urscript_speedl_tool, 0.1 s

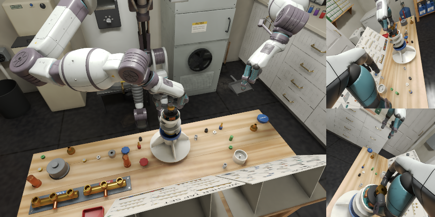R 24 553 537, 2 100 0, 100 -2 6, 12, tips 24 35 133, 26 79 135, 9 56 79. L 360 505 651, 0 100 0, 71 0 71, 56, tips 21 -6 153, 21 -110 155, 9 -54 92. Camera 835, -1 72 70, 100 2 0

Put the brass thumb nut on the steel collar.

speedl(in_tool([0.004, -0.001, 0.023, 0.00, 0.00, 0.00]), a=5) # right
rq_move(255) # right
set_thumb([0.000, 0.000, 0.000]) # right
set_index([0.000, 0.000, 0.000]) # right
set_middle([0.000, 0.000, 0.000]) # right
speedl(in_tool([0.000, 0.000, 0.000, 0.00, 0.00, 0.00]), a=5) # left
rq_move(135) # left
set_thumb([0.000, 0.000, 0.000]) # left
set_index([0.000, 0.000, 0.000]) # left
set_middle([0.000, 0.000, 0.000]) # left
